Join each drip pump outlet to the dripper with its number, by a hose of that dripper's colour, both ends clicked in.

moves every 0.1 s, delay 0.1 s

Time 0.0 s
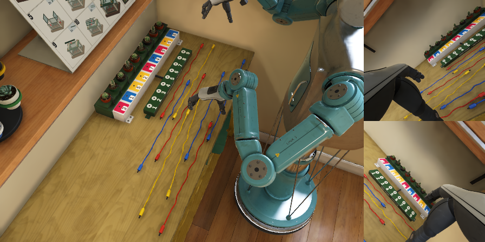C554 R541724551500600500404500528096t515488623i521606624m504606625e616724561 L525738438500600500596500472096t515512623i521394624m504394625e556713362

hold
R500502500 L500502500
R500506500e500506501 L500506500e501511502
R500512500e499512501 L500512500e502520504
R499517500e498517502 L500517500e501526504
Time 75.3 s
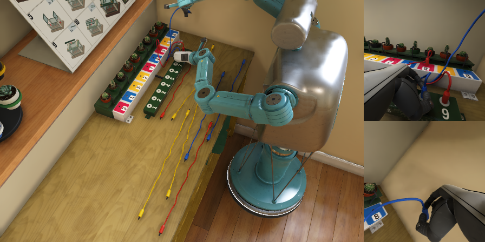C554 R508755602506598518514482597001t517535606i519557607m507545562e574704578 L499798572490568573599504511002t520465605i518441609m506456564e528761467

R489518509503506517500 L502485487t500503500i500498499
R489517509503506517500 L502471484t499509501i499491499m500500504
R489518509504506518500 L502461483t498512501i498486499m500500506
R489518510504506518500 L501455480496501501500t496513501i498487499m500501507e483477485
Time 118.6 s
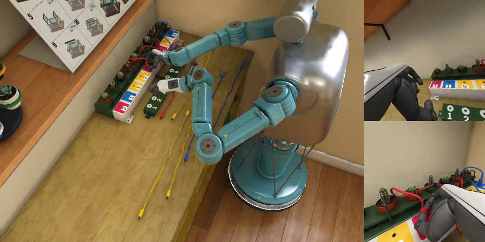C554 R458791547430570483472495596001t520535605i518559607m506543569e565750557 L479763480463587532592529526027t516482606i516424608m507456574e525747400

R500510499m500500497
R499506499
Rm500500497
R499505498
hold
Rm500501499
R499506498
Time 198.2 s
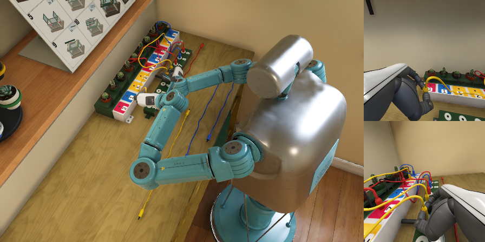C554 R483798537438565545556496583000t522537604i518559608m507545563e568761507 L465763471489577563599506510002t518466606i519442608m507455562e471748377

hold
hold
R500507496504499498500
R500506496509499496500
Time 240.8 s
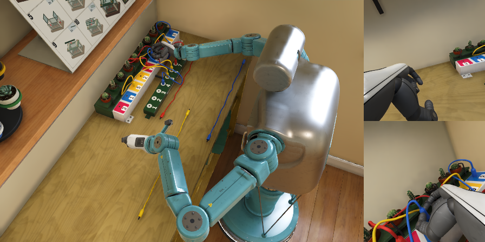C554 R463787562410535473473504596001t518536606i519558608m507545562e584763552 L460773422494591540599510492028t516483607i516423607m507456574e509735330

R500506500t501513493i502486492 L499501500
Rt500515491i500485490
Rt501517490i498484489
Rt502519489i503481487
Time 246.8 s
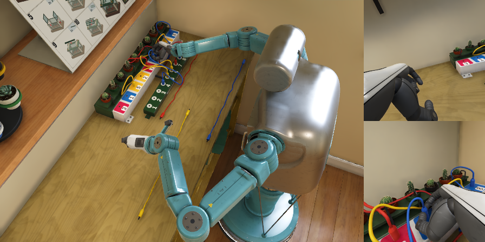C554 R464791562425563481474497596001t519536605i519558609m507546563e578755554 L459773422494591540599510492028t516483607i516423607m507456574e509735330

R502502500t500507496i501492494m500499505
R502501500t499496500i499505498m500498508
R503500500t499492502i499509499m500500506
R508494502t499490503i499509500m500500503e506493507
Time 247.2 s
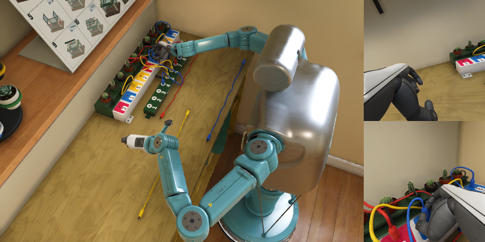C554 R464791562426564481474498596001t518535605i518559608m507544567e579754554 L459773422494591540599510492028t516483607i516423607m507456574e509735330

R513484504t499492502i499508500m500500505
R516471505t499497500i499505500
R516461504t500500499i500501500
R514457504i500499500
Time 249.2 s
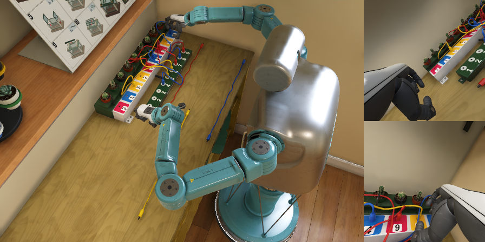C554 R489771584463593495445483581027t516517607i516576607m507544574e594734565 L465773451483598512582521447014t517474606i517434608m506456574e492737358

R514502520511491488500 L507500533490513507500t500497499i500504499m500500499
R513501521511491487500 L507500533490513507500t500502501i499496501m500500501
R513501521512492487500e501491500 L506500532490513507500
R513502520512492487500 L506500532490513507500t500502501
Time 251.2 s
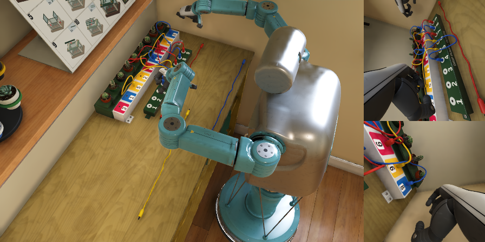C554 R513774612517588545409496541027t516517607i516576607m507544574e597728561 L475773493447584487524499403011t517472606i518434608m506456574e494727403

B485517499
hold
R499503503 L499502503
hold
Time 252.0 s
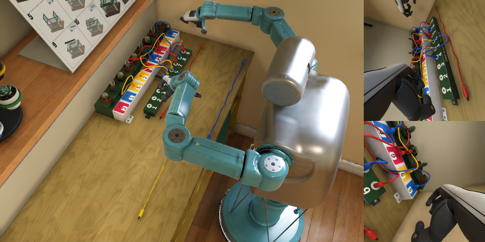C554 R517773602517588545409496541027t516517607i516576607m507544574e601728552 L479773483447584487524500403011t517472606i518434608m506456574e497728394

R512500496502499498500t501505500i501495500 L499500500
R525500492503498496500t501511500i501490500 L498500500
R531500492503497496500t500505499i500496499m500500499
R528501492503497496500t500499500i500499500m499500500
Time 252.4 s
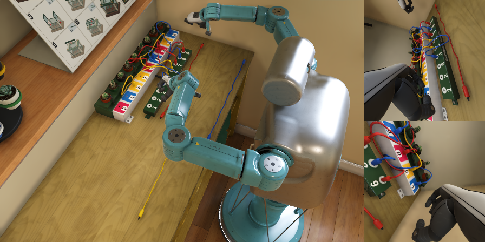C554 R523773600519586548408498539018t517524607i517570608m507544574e606728553 L478773483447584487524500403011t517472606i518434608m506456574e497728394

R517501495502499497500t500498500i500497501
Ri500496501
R500500500t501504500
Rt501505500
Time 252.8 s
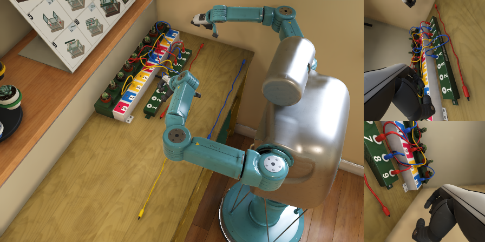C554 R529773598520584551407500538017t517523607i517567608m506544574e614728553 L478773483447584487524500403011t517472606i518434608m506456574e497728394

hold
Rt500506498i501492497m501500499
Rt500500499i500499500m501500500e499509500
Rt500501499i501497499e501516499
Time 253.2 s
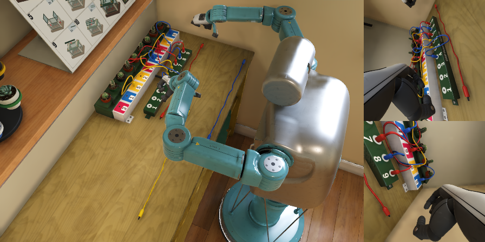C554 R529773598520584551407500538009t517529606i518563607m506543574e613728553 L478773483447584487524500403011t517472606i518434608m506456574e497728394

Rt500499501i499503501m500500501e500516499
R500500500e499513499
Re497513499
Ri500501500e498515498
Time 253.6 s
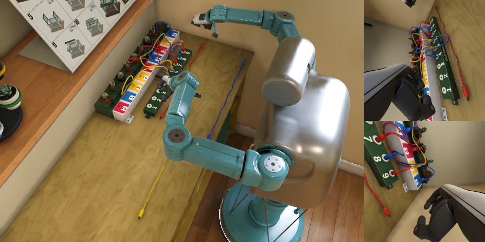C554 R529773598521584550407500538011t517528606i517565608m507543574e613734553 L478773483447584487523500403011t517472606i518434608m506456574e497728394

Re499517497
Re498516497
Re496516497
Re497513497
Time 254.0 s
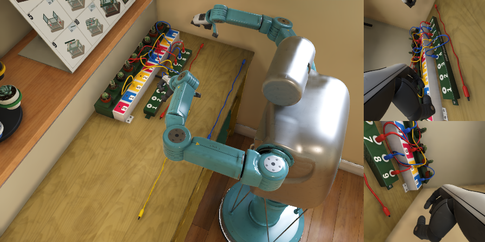C554 R529773598520584550407500538011t517528607i518566608m506543574e612741552 L478773483447584487524500403011t517472606i518434608m506456574e497728394

hold
hold
hold
hold
R500517501 L500517500500502500500
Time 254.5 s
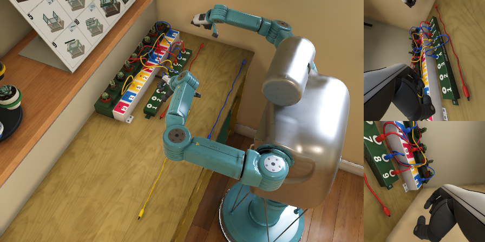C554 R529773598521584550407500538011t517528607i518566608m506543574e612744551 L478773483447584487524500403011t517472606i518434608m506456574e497728394

R500534501500501500500 L500534499500504500500
R500545501 L499545499500506500500
R500546501500501500500 L500546499500506500500
R501542500500501500500 L501541498500505500500e502520496
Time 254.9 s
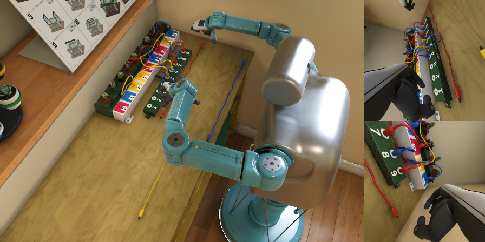C554 R529785599521584550408500539011t517528607i518566608m506543574e612748550 L478785483447584490518500402011t517472606i518434608m506456574e497735393

R501533500500501500500 L500533499500504500500e502515497
R500519500 L499519500501503500500e501509498
L500507500
hold
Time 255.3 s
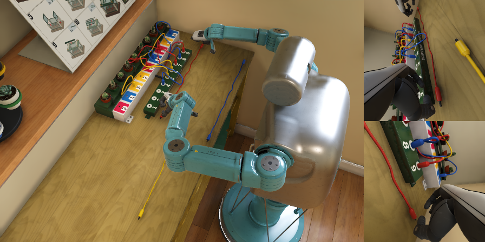C554 R530799599522584550408500540011t517528607i518566608m506543574e612753549 L478799483446584493512500401011t517472606i518434608m506456574e498742392

hold
hold
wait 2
L500500501
hold
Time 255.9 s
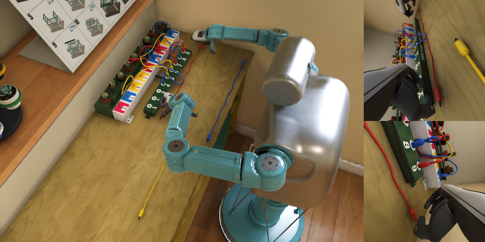C554 R530799599522584550408500540011t517528607i518566608m506543574e612753549 L478799483446584494512500401011t517472606i518434608m506456574e498742392

hold
hold
R501511501500501500500 L495501492500501500500t500504500i499497500
R501522503 L491504485500502500500
R501523502 L491512486500502500500t500503500
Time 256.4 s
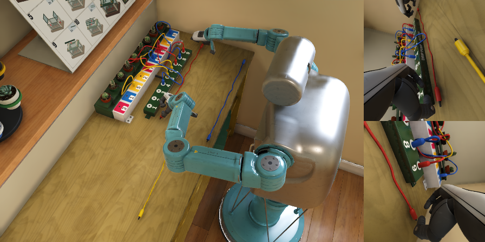C554 R530801599522584550409500540011t517528607i518566608m506543574e611754549 L477799482446584494511500401012t517472606i517434608m506456574e497742390

R500517501 L494517491500502500500
R500509500 L497517495
L500514498500499500500
L504509500499492500500
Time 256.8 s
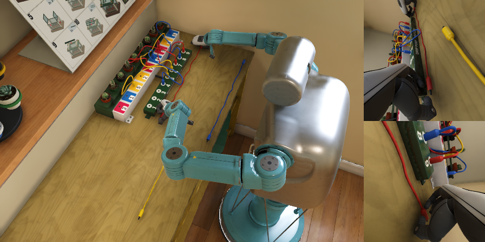C554 R530808600522584550409500541011t517528606i518565607m506543574e611756547 L474805478446584496509500400016t517475606i517431608m506456574e497745386

L507504500499485500500
L509500500500482500500
L511500499500481500500
R500503500t501499500 L512500499500481500500e507504518
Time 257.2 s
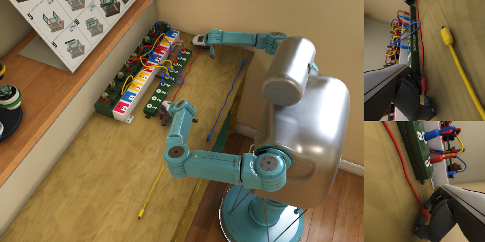C554 R530808600522584550409500541011t517529606i517565607m506543574e611756547 L477807477448584485527500404017t517475606i517431608m506456574e499749390

Ri500501501 L512500499500481500500e508503519
L512500499500482500500e510504520
L512500499500482500500
Rt501500501 L511500499499482501500
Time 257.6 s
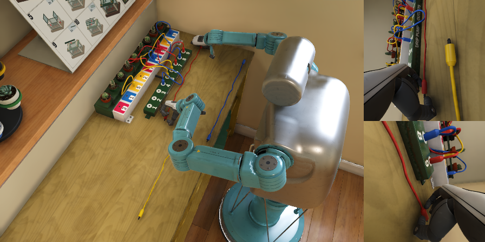C554 R530808600522584550409500541011t517528606i518565607m506543574e611757547 L482807476454584472552500415017t517475606i517431608m506456574e503751398

L510500500499481500500
L508500501500481500500
L506501502500482500500
L503501503500482500500
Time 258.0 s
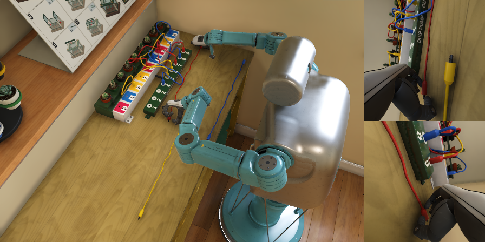C554 R530808600522584550409500541011t517528606i518565607m506543574e611756547 L487807475464584460574500433017t517475606i517431608m506456574e509753407

L500501504499481500500
Ri499502502 L498501505499482500500
L497502505500483500500
L497502503500489501500i500499500
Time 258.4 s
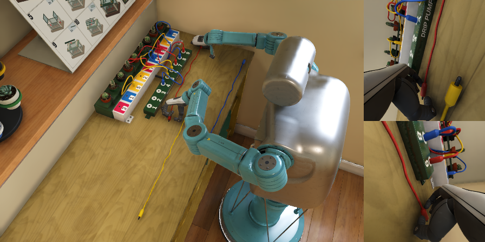C554 R530808600522584550409500541011t517528606i518565608m506543574e611756547 L488807476476584451590499456016t517475606i517432608m506456574e517754417

hold
Rt501499501
hold
Rt501503500i500498500 L499502501500500500500t500497500i500502500
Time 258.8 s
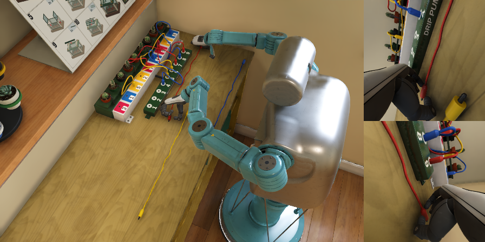C554 R530807599522584550409500541011t517528607i517565608m506543574e611756547 L488808477481584449594500465016t517475606i517432607m506456574e521753421

R501504500t500505500i500495500 L497502502500493500500t501495500i501504500
L497502503500487499500
Ri501495500 L498502502500490500500i500504501
Ri500495500 Li500504501
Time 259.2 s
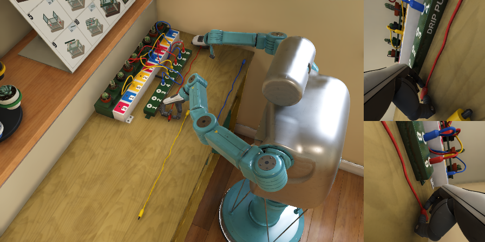C554 R530807599522584550409499541005t517532606i518562608m506543574e611756547 L487808477488584447597500477011t517471606i518435607m506456574e525752425

Rt500501500i500495500 L499502500500500500500t500498500i500504501
Rt501502500i501495500 L500502500t500498500i500504500
Rt500499500i500499500 Lt500497500i500505500
Rt501506496i501494496m500500498 Lt500497500
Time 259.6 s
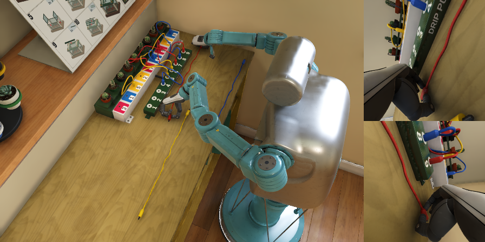C554 R530807599522584550409499541003t517533607i518559608m506543574e611756547 L487808477488584447598500479006t517469606i518439607m506456574e527752426

R501504500t502513492i503487492m500500497 Lt500497500i500504500
R501502500t503519489i504483489m500500497 L500501500t500497500i500504500
R502496498m500500497 L500497501t501498499i501503499
R505490496500501500500i504482489m500500497 L501491502t501491495i502509495m500500497
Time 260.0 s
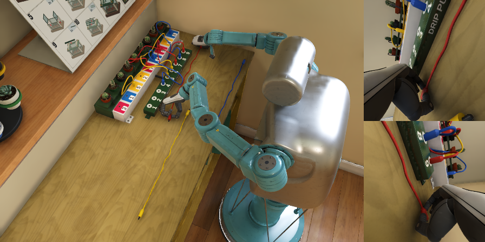C554 R530808599522584550409500541002t518534606i518558607m507543571e611756547 L487807477488584447598500479002t517466607i518442608m506456574e527752426

R512483492499503503500t502518490i504483490m500500497 L504483501501500500500t502484490i503515490
R518481489498504506500t501514493i503487493m500500497 L507479500504499500500t501488493i502511493m500500497
R518479490497507511500t501510495i502491495m500500497 L507480500509498501500t501491496i501509496m500500497e480493487
R515479491496509514500t500511494i502490494m500500497 L505483501513498502500m500500497e478493484
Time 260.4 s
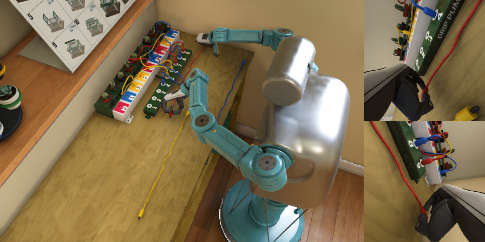C554 R535801596519586547411494545002t518534606i518558608m507544568e618753549 L490800478489586451598501479002t518466606i519442607m506456571e523750425

R511477493495510515500t500509495i502492495m500500497 L503485501515497502500t501490495i501510495m500500497e479493483
R507475494495510515500m500500497 L503485500515496502500t501491496i502509495m500500497e481492483
R503475495495510515500m500501498 L501485498515496502500m500500497e481490482
R500476494495510515500m500501498 L500486496515497502500m500500497e481490480
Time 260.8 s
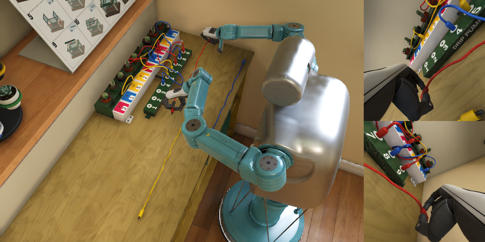C554 R539791592505592540422479558002t518534606i519558608m507544564e628747550 L491794479487595470599508485002t518466606i519442608m506456567e514747417

R497479491495510515500 L499486494515497502500e481489479
R493483489495510515500 L498485494516497502500m500499497e483489479
R490487485495510515500 L497485496516496501500e485489481
R487490481496510516500 L497485498515496501500e489493484
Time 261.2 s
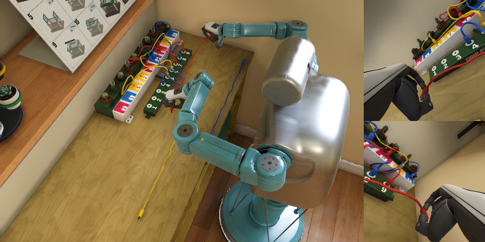C554 R536782588489593534438467571002t518534606i519558608m507545563e631744550 L490787477485599493599514492002t517466606i520442608m506456564e506742409

R486492479496510516500 L497487500515497502500e491499485
R486491479495510515500 L496486500515497502500
R486492479495510515500 L495487500515497502500
R485492479495510515500e485517496 L494487501515497502500
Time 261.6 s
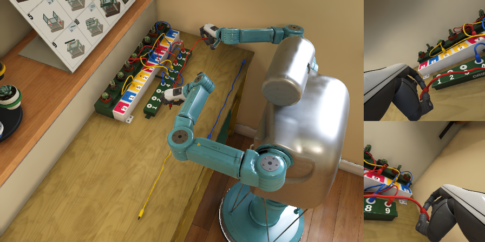C554 R530778579472591530458460581002t517535606i519558608m507545563e628749550 L489781478483597515599517501002t517466606i520443608m506455563e501741402

R485494478495510515500e483519494 L493487501516496502500
R485493478496510515500e481521492 L493488501516496502500
R486493479496510515500e480522491 L493488501515497502500
R486493480496510514500e479521490 L493489501514497502500
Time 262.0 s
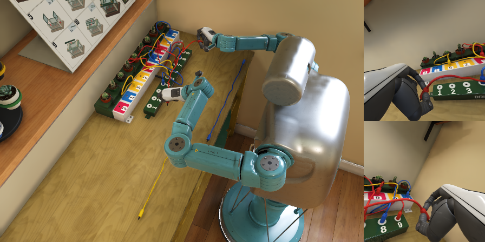C554 R523774570456585530481458589002t517535606i519558608m507545563e621757547 L486775479479591536598518510002t517466606i520443608m506455563e499742396

R491496488497506509500 L496493501509498501500
R497498496
hold
Rt502507497i501491495
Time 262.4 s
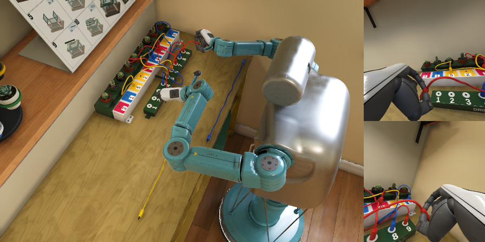C554 R519773565449580531492460591001t517535606i519558608m507545563e615763544 L484773480477586545597518515002t517466606i520443608m506455563e498743393

hold
hold
L500500500
hold
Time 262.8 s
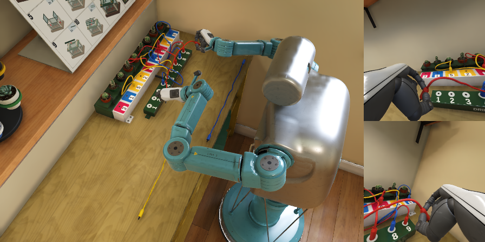C554 R519773565449581531492460591001t518535606i518557608m507545563e615763545 L484773480477586545597518514002t517466606i520443608m506455563e498743393

hold
hold
Lt502492496
hold
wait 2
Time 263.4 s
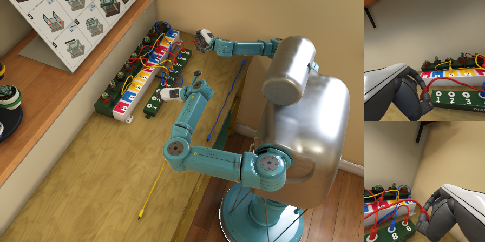C554 R519773565449581531491460591002t518534606i518557608m507545563e615763545 L484773480477586545597518514002t518466606i520443608m506455563e498743393

hold
hold
hold
R489504488498504506500 L488498489507497500500
R478508475497508511500 L476497477513494500500
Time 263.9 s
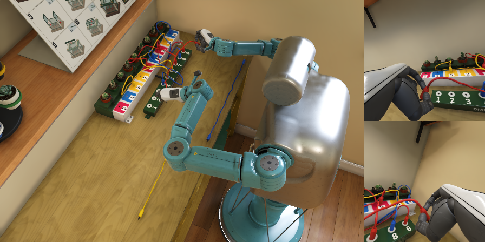C554 R519773565449581531491460591002t518534606i518557608m507545563e615763545 L484773480477586545597518514002t518466606i520443608m506455563e498743393

R472509468496510513500t500509496i502490494 L470496471516493500500
R472509468496510514500t500507497i502491495e462525473 L470496471516492499500e495507461
R473509468496510514500e463521471 L471495472516492499500e497506462
R472509467496511514500e463519468 L471495472516492500500e500507464
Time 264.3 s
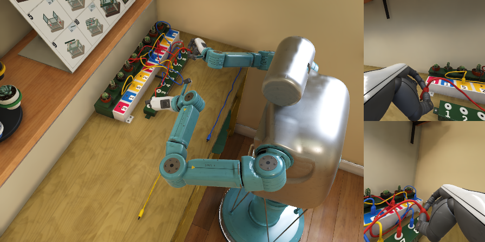C554 R508776554440572534511465593001t518535606i518557608m507545563e601774535 L472771470473575560595513528002t518466606i520443608m506455563e496747377

R471510467496511514500e464516466 L472496473515493500500
R472510467496510514500e466512465 L476497476513494500500
R472509468496510514500 L486497486508496500500
R472509468496510514500 L495499496
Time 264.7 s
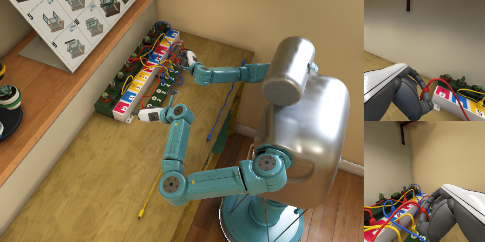C554 R495780540431561540532475591001t518534606i519557608m507545563e585781521 L460768459466561572592505539002t518466606i520443608m506455563e496750363

R472510468496510514500 L499500500
R472509469496510514500
R475508471496508513500e474493466
R480507476497506510500
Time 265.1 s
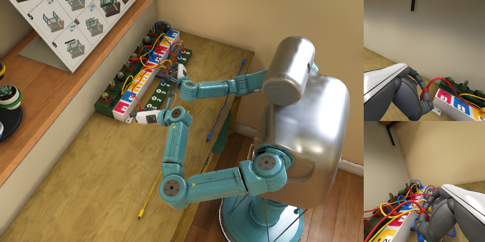C554 R483783527427548548550489586001t518534606i519557608m507545563e571782503 L459768458465559573591503541002t518466606i520443608m506455563e496750362

R489504487498504506500
hold
hold
hold
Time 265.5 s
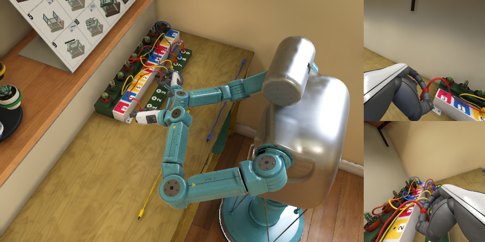C554 R477785520426542552556497583001t518534606i519557608m507545563e565780496 L459768458465559573591504541002t518466606i520443608m506455563e496750362

R500500500
hold
hold
hold
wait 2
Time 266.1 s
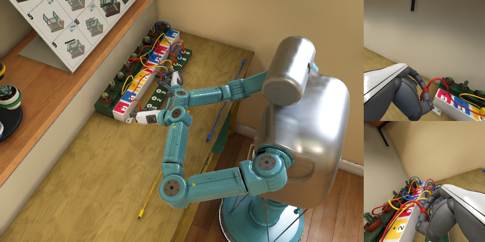C554 R477785521426542552556497583001t518534606i519557608m507545563e565780496 L459768458465559573591504541002t518466606i520443608m506455563e496750362

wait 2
R493507489501500501500
R487515480e487491487
R489519482501500501500e488490493
R495519493501500501500t501508497i502490494e494495498
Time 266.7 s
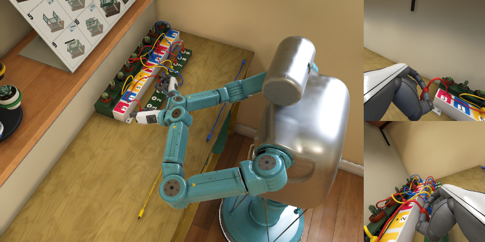C554 R473789515425541552556496583002t518534606i519557608m507545563e563778493 L459768458465559573591504541002t518466606i520443608m506455563e496750362

R499513499i501491494e499499500 Lt502492496i500509494
Rt501507497
hold
R500500500
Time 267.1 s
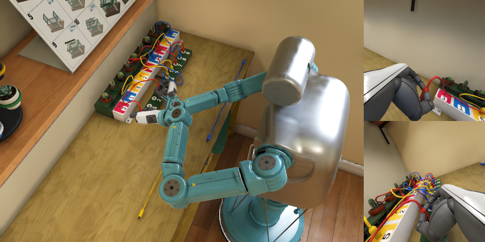C554 R473793514425540553556496583002t518534606i518557608m507545563e561777492 L459768458465559573591504541002t520466606i518443607m506455563e496750362

hold
hold
hold
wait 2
R499501501e498497503
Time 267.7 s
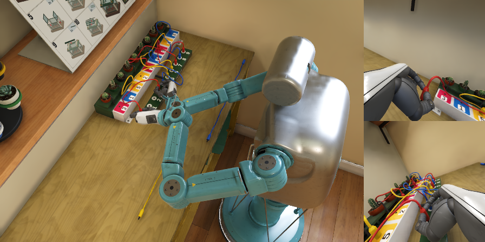C554 R473793514425540553556496583002t518534606i518557607m507545563e561777492 L459768458465559573591504541002t520466606i518443607m506455563e496750362

R499502501e497496504
R500504500e498497503
R500505500e498498502
R500505500e498498501
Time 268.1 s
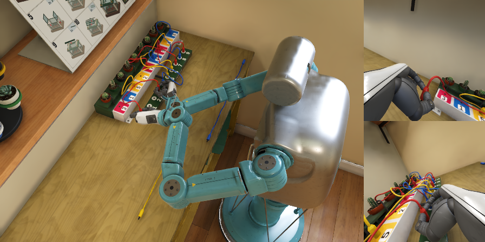C554 R473794515425540553556496583002t518534606i518557607m507545563e561776493 L459768458465559573591504541002t520466606i518443607m506455563e496750362

R500505500500500500500e499499501
Rt499510496i502490494
Rt500512495i503488492
Rt500514494i503486491
